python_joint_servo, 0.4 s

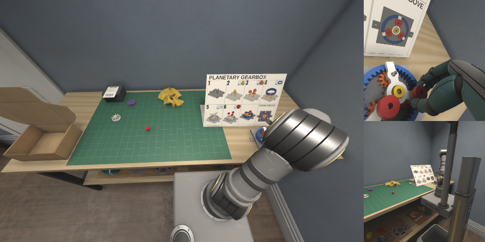R joints 40 10 -16 120 8 14 -5, 324 -358 65, 0 1 -100, 55 -83 0, 18, tips 12 24 104, 20 55 105, 5 55 105. Torso joints 452. Base. Camera 14 155 616, 61 -2 -79, -4 -100 0
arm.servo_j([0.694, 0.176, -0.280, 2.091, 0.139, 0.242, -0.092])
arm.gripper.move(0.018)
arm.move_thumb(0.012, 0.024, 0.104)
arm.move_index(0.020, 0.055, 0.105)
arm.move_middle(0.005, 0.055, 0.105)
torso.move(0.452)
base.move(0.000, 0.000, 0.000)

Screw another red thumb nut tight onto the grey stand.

arm.servo_j([-0.059, 0.373, -0.926, 2.000, -0.391, 0.503, 1.170])
arm.gripper.move(0.003)
arm.move_thumb(0.014, 0.033, 0.102)
arm.move_index(0.019, 0.048, 0.104)
arm.move_middle(0.005, 0.048, 0.103)
